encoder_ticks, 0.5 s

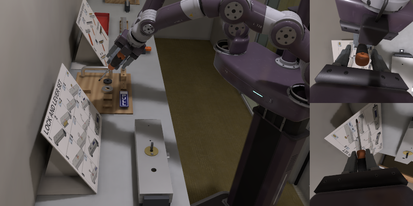R joints 37 29 19 113 110 39 157, 495 -353 278, 72 19 -66, -65 53 -55, 27. L joints -46 54 9 55 21 29 78, 492 -324 313, 26 -53 -81, -65 52 -55, 60. Torso joints 879. Base. Camera 971 681 879, -46 -69 -56, -86 50 8
2469,2374,2267,3330,3304,2490,3832,27,1519,2658,2146,2678,2291,2381,2933,60,879,0,0,2048

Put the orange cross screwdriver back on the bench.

2482,2382,2262,3322,3287,2471,3833,0,1559,2481,2187,2833,2309,2377,2919,60,879,0,0,2048
